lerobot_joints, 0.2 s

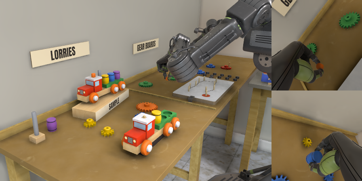R joints 70 40 -80 83 42 -66 64, 618 -240 905, 1 0 -100, 97 -24 1, 17, tips 15 24 124, 15 68 126, 6 44 65, -9 40 58, -21 39 53. L joints 23 51 -39 123 28 -75 46, 438 220 872, 0 0 -100, -100 9 0, 4, tips 15 -32 124, 16 -60 126, 7 -44 65, -10 -41 58, -22 -41 52. Torso joints 453. Base. Camera -437 1133 1244, 73 -59 -34, -63 -78 1
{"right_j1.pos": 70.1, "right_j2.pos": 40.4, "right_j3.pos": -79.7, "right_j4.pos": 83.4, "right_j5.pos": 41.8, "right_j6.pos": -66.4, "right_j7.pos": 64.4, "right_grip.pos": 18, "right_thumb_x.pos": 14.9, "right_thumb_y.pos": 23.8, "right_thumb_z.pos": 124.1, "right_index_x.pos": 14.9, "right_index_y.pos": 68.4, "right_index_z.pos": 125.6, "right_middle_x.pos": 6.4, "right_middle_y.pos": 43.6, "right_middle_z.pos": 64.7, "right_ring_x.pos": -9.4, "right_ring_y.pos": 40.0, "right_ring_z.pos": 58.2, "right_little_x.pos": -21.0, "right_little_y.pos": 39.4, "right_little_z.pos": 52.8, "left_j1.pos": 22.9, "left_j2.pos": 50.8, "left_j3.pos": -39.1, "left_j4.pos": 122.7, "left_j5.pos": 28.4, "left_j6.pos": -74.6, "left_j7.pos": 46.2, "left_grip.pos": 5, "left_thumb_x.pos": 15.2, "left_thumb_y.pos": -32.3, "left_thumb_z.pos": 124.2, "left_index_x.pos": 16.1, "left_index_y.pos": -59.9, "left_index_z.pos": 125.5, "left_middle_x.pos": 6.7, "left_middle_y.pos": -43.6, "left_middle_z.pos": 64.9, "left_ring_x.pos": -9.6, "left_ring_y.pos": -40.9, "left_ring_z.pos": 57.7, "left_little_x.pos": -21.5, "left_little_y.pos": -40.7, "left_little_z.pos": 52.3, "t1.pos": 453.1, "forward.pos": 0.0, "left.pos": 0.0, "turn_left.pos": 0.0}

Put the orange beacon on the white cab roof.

{"right_j1.pos": 71.0, "right_j2.pos": 40.8, "right_j3.pos": -80.8, "right_j4.pos": 93.1, "right_j5.pos": 41.4, "right_j6.pos": -71.2, "right_j7.pos": 68.3, "right_grip.pos": 2, "right_thumb_x.pos": 15.3, "right_thumb_y.pos": 34.7, "right_thumb_z.pos": 122.1, "right_index_x.pos": 16.3, "right_index_y.pos": 57.7, "right_index_z.pos": 123.2, "right_middle_x.pos": 6.4, "right_middle_y.pos": 44.6, "right_middle_z.pos": 63.4, "right_ring_x.pos": -10.5, "right_ring_y.pos": 41.0, "right_ring_z.pos": 56.5, "right_little_x.pos": -21.0, "right_little_y.pos": 40.4, "right_little_z.pos": 52.1, "left_j1.pos": 22.9, "left_j2.pos": 50.6, "left_j3.pos": -39.3, "left_j4.pos": 122.5, "left_j5.pos": 28.2, "left_j6.pos": -74.5, "left_j7.pos": 46.2, "left_grip.pos": 0, "left_thumb_x.pos": 16.2, "left_thumb_y.pos": -44.0, "left_thumb_z.pos": 121.0, "left_index_x.pos": 17.6, "left_index_y.pos": -48.9, "left_index_z.pos": 121.4, "left_middle_x.pos": 6.7, "left_middle_y.pos": -44.6, "left_middle_z.pos": 62.9, "left_ring_x.pos": -10.6, "left_ring_y.pos": -41.9, "left_ring_z.pos": 56.7, "left_little_x.pos": -21.2, "left_little_y.pos": -40.9, "left_little_z.pos": 52.0, "t1.pos": 454.5, "forward.pos": 0.0, "left.pos": 0.0, "turn_left.pos": 0.0}
